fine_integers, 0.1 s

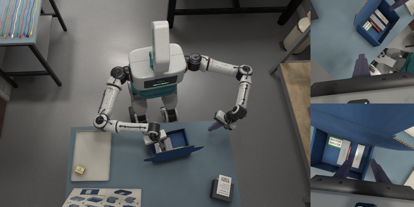R 488 -101 125, 17 3 -98, 15 -99 -1, 65. L 457 254 171, 0 -43 -90, -64 -70 33, 0. Base. Camera 814 -216 1654, -37 11 -92, 22 98 2
48823,-10094,12501,-31010,-2405,-2772,6509,45669,25367,17080,25590,-9235,2099,0,0,0,0

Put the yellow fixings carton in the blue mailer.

48828,-15477,12408,-30871,-3766,-2664,6509,45663,25399,17104,25602,-9233,2099,0,5,6,2
